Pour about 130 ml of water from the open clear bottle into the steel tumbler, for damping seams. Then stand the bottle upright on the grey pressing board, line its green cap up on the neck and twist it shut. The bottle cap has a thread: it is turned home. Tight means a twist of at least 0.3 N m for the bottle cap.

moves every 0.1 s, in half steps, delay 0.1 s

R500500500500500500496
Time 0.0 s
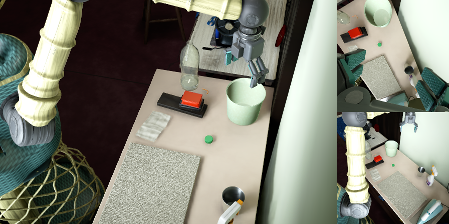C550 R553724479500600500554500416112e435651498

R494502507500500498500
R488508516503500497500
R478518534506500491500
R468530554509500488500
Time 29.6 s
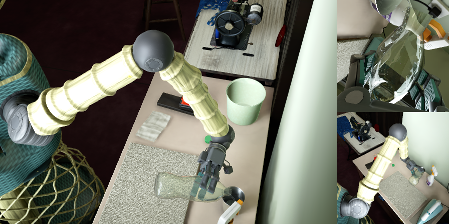C550 R519800417464511407527406479078e484687465

R491512502502500464500
R491510502502500464500
R490506506502500464500
R492502510500500463500e481478512
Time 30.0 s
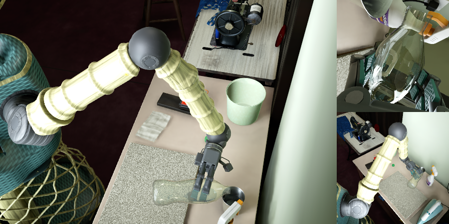C550 R517803418470522407497403478078e481683464

R490496518500502463500e478474518
R487490524500502463500
R487480530500502463500
R486474536500502463500
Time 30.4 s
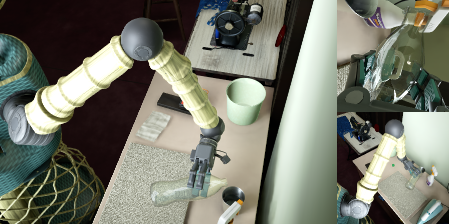C550 R515801422475529408473406478078e476676468

R485472540500502465500
R485472540498502465500
R486474538498504465500
R487476538500504465500
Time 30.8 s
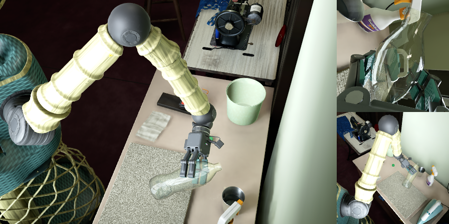C550 R512795431482534408448417479078e467669474

R486478538500502463500
R486478538498502463500
R485480540498502465500e465478548
R487484540500504465500e464480549
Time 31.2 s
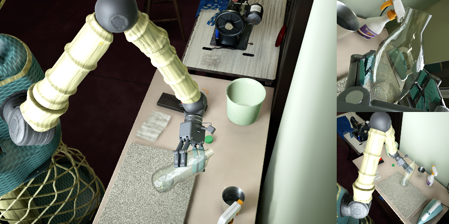C550 R509791439491537408427435481078e459662483

R487488538500504465500e465484548
R487490538500502465500e467488546
R486492538500502465500
R486494538498502465500
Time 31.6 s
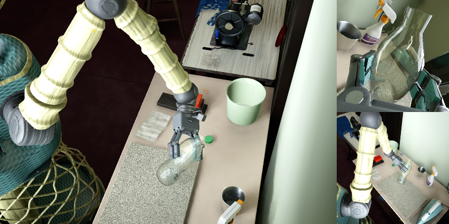C550 R506789447500538408411457482078e452659493

R486498538498502465500
R487502538500502463500
R487502538500504463500
R486504536499504467500
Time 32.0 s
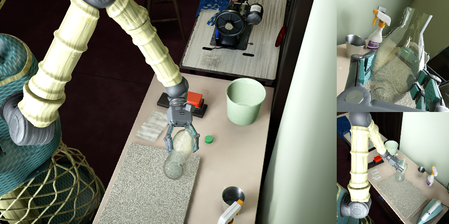C550 R504789456508537407403484485078e445660506

R489512530500502473500
R493520523498500479500
R495522511499500487500
R497520505
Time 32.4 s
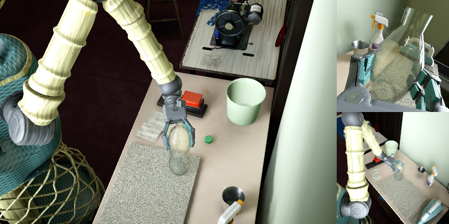C550 R502792461514534407401499485078e444663516

R498512502
hold
hold
R500498500
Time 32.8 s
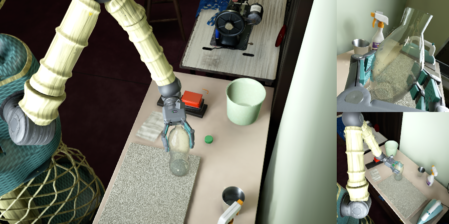C550 R502794461513534407401500486078e445664516

R500500500500500498500
R500502500
R500506500
R500508500
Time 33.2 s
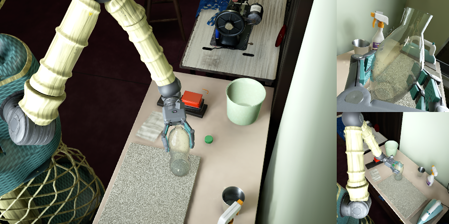C550 R502794461514534407401500486078e445665516

R500500500
hold
hold
hold
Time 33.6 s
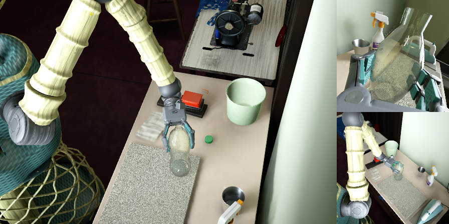C550 R502795461514534407401501486078e445665516

hold
hold
R498500502500500500534
hold
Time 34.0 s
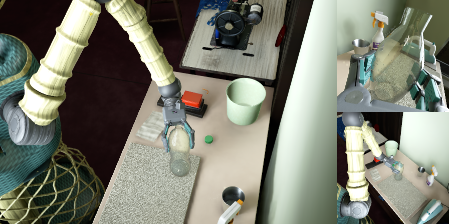C550 R502795461514534407401501486078e445665516

hold
hold
hold
hold
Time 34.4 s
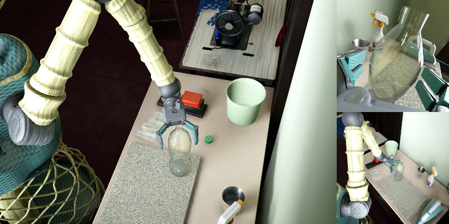C550 R502795461514534407401500486112e445665516

R500498500
R500496508504500501500
R498492520508500502500
R499486543518500504500
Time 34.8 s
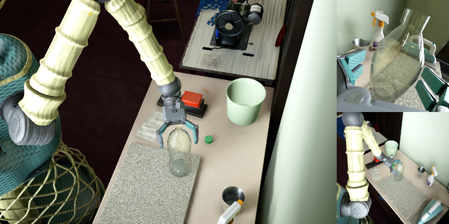C550 R501794464513538409401500485112e444663515

R504480564526498504500
R519478580532496505500
R536482588535494508500
R553494585543492510500e512476410
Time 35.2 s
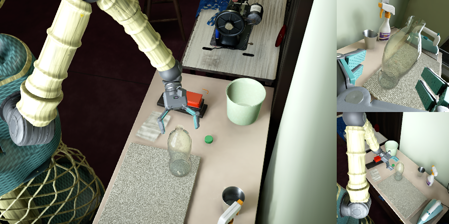C550 R505790479514556419402499483112e440655501

R561506575549490511460
R559520558552488514460
R553534540556486516460
R548540525556486516460e550520357
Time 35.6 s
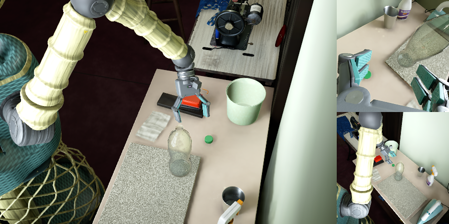C550 R517794492512583446404497474071e450654474

R541540517554486514482e547530363
R538544514550486513500e557548355
R537552510546486514500e563568352
R538562506544486514500e563582362
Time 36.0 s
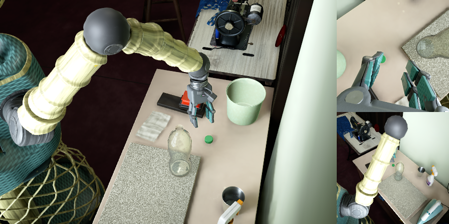C550 R526803496505598480407498463053e462664445

R533568509536486512500e560584395
R523570507525486508500
R515556505514490503500
R507536504
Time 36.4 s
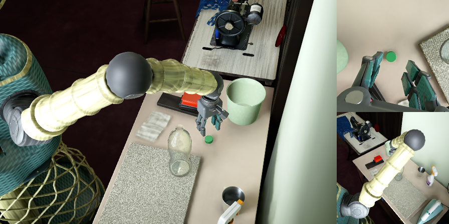C550 R531817497499600499411499454054e473679430

R500516500
hold
hold
hold
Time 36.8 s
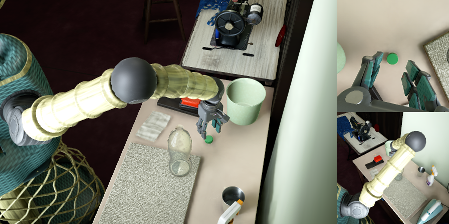C550 R531819497500600500411500454054e474680429

R500510502500500500496
R500520502
R500532502
R502540500e519516516
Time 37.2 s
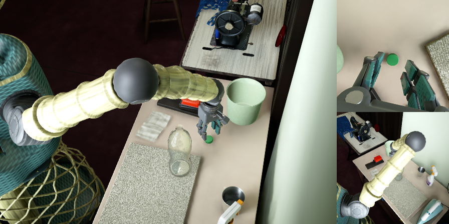C550 R532825497500600500411500454049e476682431

R500540502e518516518
R500534502e515514514
R498524500e512510511
R498518500e508508508
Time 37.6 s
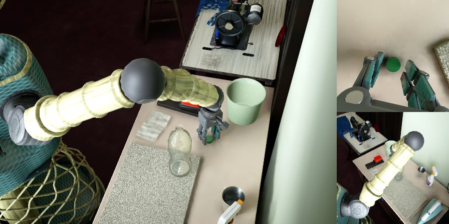C550 R532831497500600500411500454050e480685434

R500510502e505506503
R500504502e502504500
hold
hold
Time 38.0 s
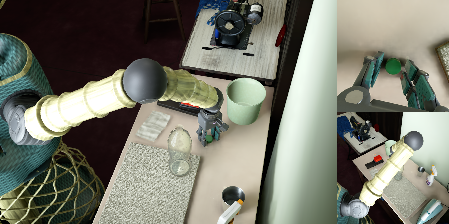C550 R532833497500600500411500454050e480686435

hold
hold
R500502498500500500497
R501504496500500500471
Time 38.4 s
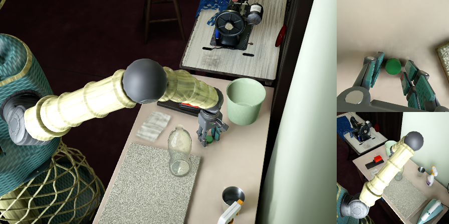C550 R532833497500600500411500454047e480686434

R501504496
R500502500
hold
R500500502
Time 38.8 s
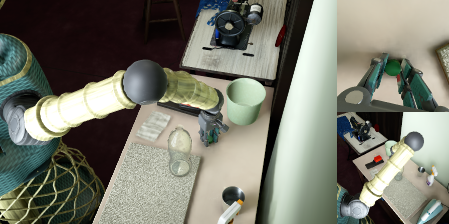C550 R532833497500600500411500454031e481687434

R500488500
R500470500500498500500e488486491
R498442500500496500500e474474478
R495416497500490500500e461468463
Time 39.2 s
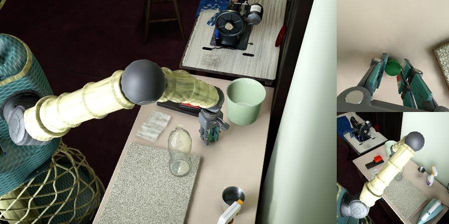C550 R532827497500600500412500453031e478684432

R490404490500476500500e455470445
R487402485500464500500e453478434
R482406480500454502500e455488427
R479408477498446502500e456496423
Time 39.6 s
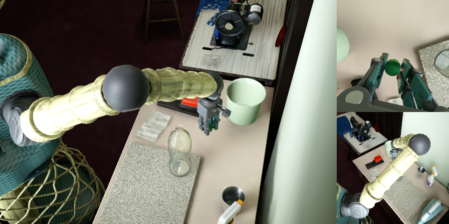C550 R529806493500600501426500433031e467679417

R479406477500444500500e455500425
R479406477500444500500
R479408477498442502500
R480412477498444502500
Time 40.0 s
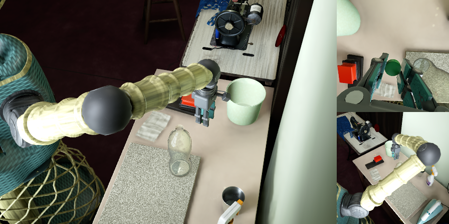C550 R525786488500600501461501408031e458680401

R484424480500454502500e469508454
R485440484500462502500e480516459
R486446489498466500500e502554443
R485450484498462500500e520600420
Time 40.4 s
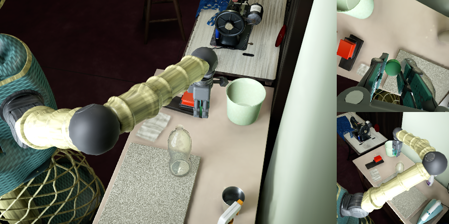C550 R521771485500600500490500400031e454686389

R479452473500456502500e524620417
R474452468500452502500e519614431
R467458466500446500500e515612440
R460472460498442500500e514624444
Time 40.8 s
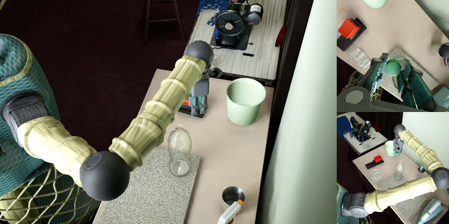C550 R516761478500600501526501404031e458711373

R457486454498440500500e515636450
R458496450500442502500e511632459
R464500459500452502500e506598475
R473500474498468502500e502564484
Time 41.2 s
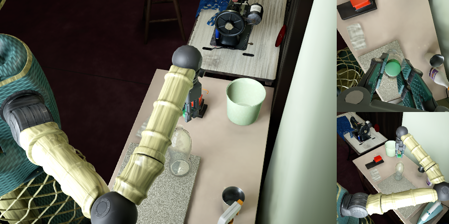C550 R508759468500600501563501422031e460737364

R484500488498482502500e502536492
R492500498e500512498
Re498502498
hold
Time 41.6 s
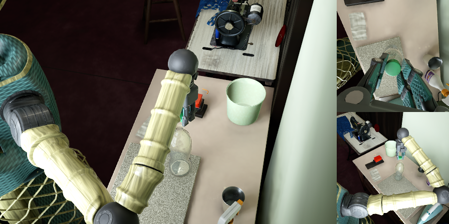C550 R505759466499600500569501427031e460741363

hold
R497506493
R490510490
R483516484
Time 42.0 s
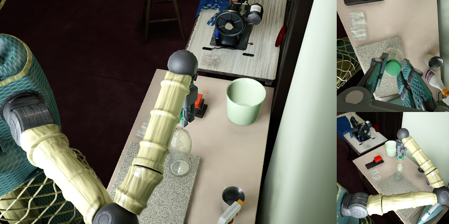C550 R505761465499600500569501427031e459744362

R482522480e493552486
R487522483e496546491
R493518492
R496512501
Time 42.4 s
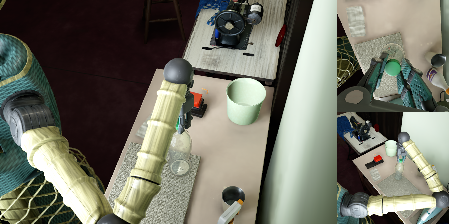C550 R502765461499600501569501427031e458753360

R497512503
R498512502
R500510500
R500506500
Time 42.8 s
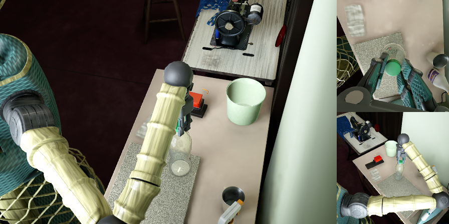C550 R502768461499600500569501427031e458754359

hold
hold
hold
R500506500500524500500
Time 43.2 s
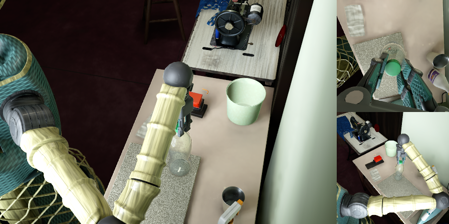C550 R502768461499600500569501427031e458754359

R500508502500550500500
R500510502500574500500
R502510500500592500500
R502510500500600500500
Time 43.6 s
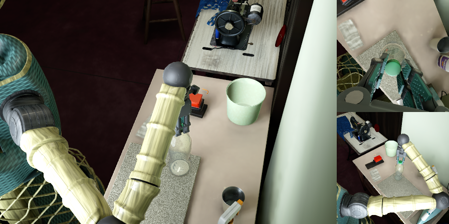C550 R502768462499600500515500401031e458754359

R502512500500602500500
R502512500500602498500
R502512500500602498500
R502512500500602500500
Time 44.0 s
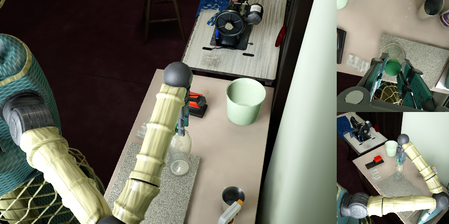C550 R502768462500600500451500413031e458754359

R502514500500602500500
R502514500500602498500
R502514500500602498500
R502516498500602500500
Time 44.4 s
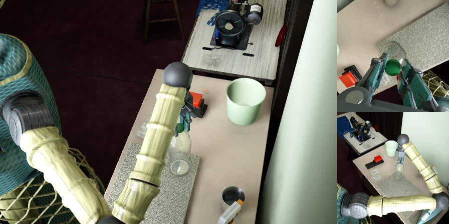C550 R502768462499600500405500470031e458754359

R502518498500602500500
R502520500498602498500
R502520500498602500500
R502522498500602500500
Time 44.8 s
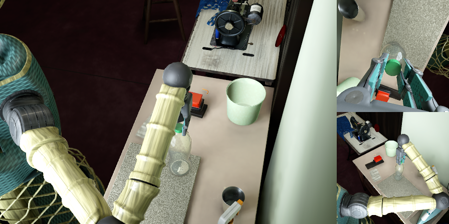C550 R502768462499600501415499552031e458754359

R502524498498604500500
R502526498498604500500
R502528498498600500500
R502528498498596500500
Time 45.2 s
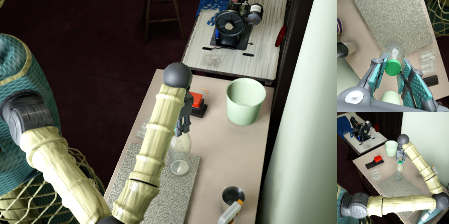C550 R502768462500600501465499594031e457755359

R502530498498578500500
R504530499498540500500
R504530499498512502500
hold
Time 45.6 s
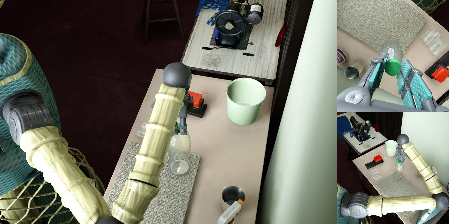C550 R502768462500600501499499600031e457755359

hold
R502530498498508500500
R502532498498522502500
R502534498500538502500
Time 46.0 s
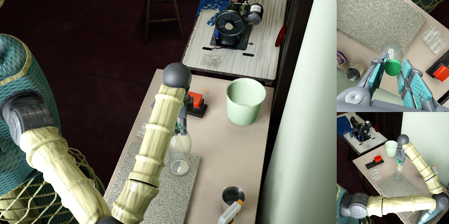C550 R502768462500600501507499600031e457755359

R502536498500556502500
R504536499498568502500
R504536499498570502500
R504536499500570502500
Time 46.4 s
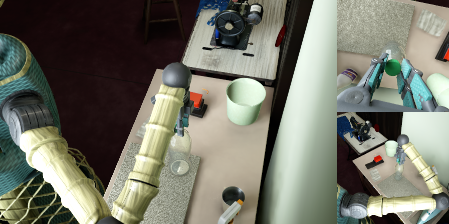C550 R502769462501600501556499583031e457755359

R502538498500568502500
R502538498500566502500
R502536498500560502500
R504536499500552502500
